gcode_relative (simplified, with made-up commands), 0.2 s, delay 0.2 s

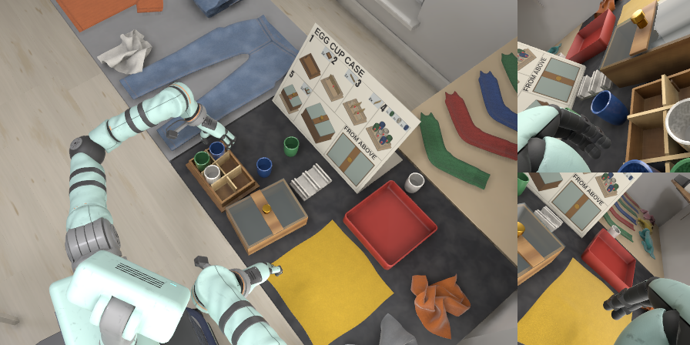R 405 9 198, 0 0 -100, 100 0 0, 81, tips 13 -10 103, 18 89 104, 3 90 105. L 494 432 101, 0 0 -100, -77 63 0, 55, tips 13 -6 104, 18 -73 106, 3 -73 105. Base. Camera 312 -190 1228, 20 39 -90, 89 -46 0

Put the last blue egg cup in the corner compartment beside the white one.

T2 G91 G1 X19.1 Y-19.5 Z2.2 A0.0 B0.0 C0.0 S58.3
T2 M100 (thumb) 0.0 1.0 0.0
T2 M100 (middle) 0.0 -0.9 0.0
